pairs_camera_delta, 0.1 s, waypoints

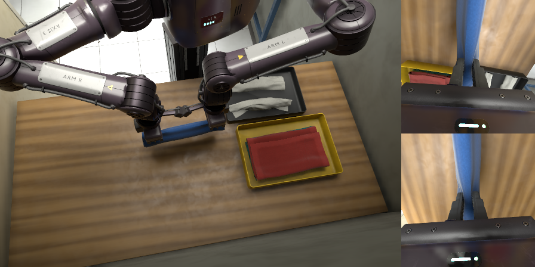R -147 0 880, -4 33 94, 25 92 -31, 15. L 34 -40 901, -3 34 94, -25 -91 32, 14. Base. Camera 1012, 3 -33 -94

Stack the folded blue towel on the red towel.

R: position x=+0 y=+0 z=+0 rotation rx=+0.4 ry=+0.4 rz=+0.1 grip=-5 | L: position x=+0 y=+0 z=+0 rotation rx=+0.7 ry=+0.1 rz=+0.3 grip=-5 | base forward=+0 left=+0 turn_left=+0.0
